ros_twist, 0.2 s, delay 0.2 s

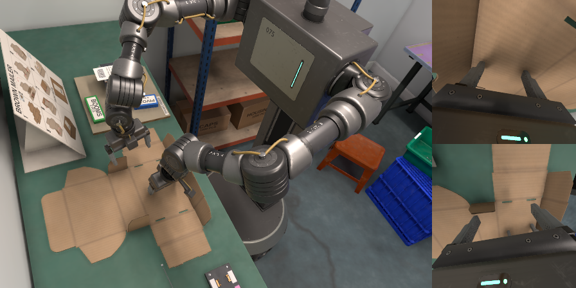R 566 -121 91, -15 0 -99, -99 1 15, 110. L 519 0 17, 0 -30 -95, 100 0 0, 80. Camera 859 498 973, -48 -44 -76, -79 59 16

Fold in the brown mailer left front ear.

right_twist: {linear: {x: -0.100, y: 0.000, z: -0.018}, angular: {x: 0.00, y: 0.00, z: 0.00}}
right_gripper: {position: 0.110}
left_twist: {linear: {x: 0.000, y: 0.000, z: 0.000}, angular: {x: 0.00, y: 0.00, z: 0.00}}
left_gripper: {position: 0.080}
